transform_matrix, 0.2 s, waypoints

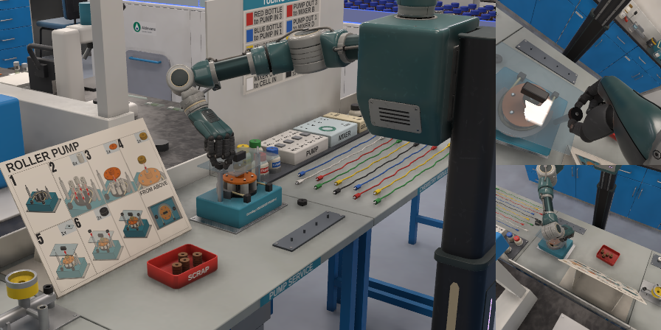R 547 -14 161, 0 -1 -100, -100 7 0, 9, tips 15 30 124, 16 66 125, 6 43 71, -10 41 63, -21 39 57. Base. Camera -528 1342 768, 56 -76 -33, -81 -59 0
matrix: -0.070 -0.998 -0.005 0.547 -0.998 0.070 -0.010 -0.014 0.010 0.004 -1.000 0.161; gripper: 0.009; thumb: 0.015 0.030 0.124; index: 0.016 0.066 0.125; middle: 0.006 0.043 0.071; ring: -0.010 0.041 0.063; little: -0.021 0.039 0.057
base: 0.000 0.000 0.000

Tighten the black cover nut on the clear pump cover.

matrix: -0.259 -0.966 -0.003 0.546 -0.966 0.259 -0.016 -0.014 0.016 -0.001 -1.000 0.161; gripper: 0.000; thumb: 0.016 0.040 0.121; index: 0.017 0.055 0.122; middle: 0.006 0.043 0.068; ring: -0.010 0.041 0.061; little: -0.020 0.040 0.055
